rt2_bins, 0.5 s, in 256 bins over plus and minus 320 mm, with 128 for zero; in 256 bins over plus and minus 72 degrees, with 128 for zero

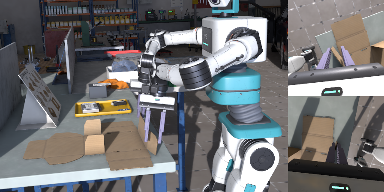R 425 -157 861, 15 -12 -98, -98 -10 -14, 8. L 391 204 863, 15 16 -98, 99 -11 13, 39. Base. Camera 472 1609 1355, -4 -97 -22, -100 5 -4

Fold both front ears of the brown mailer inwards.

0 128 128 128 128 128 128 255 128 128 128 128 128 128 255 128 128 128
